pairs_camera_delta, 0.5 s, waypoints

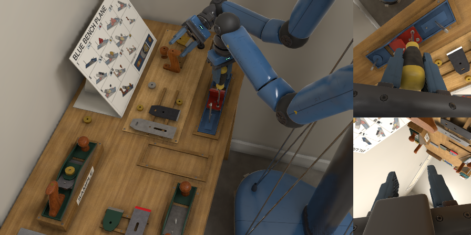R 5 -249 1567, -68 70 -22, 64 71 29, 50. L 149 -138 1470, 1 60 80, -87 40 -30, 30. Base. Camera 1269, 0 -60 -80

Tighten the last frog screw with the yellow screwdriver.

R: position x=+0 y=+0 z=+0 | L: position x=+1 y=+3 z=+1 rotation rx=+0.1 ry=+39.9 rz=+53.2 grip=-29 | base forward=+0 left=+0 turn_left=+0.0
